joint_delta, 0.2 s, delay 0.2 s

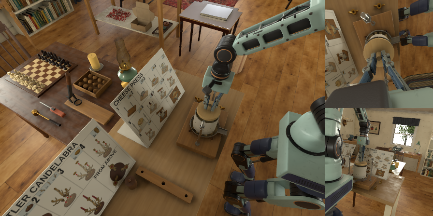R joints -17 9 -19 122 4 49 87, 408 0 211, 1 0 -100, -100 2 -1, 17. Torso joints 347. Base. Camera 392 502 833, 26 -53 -80, -92 -39 -3

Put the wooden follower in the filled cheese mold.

R500508502504504488498492 B500500500
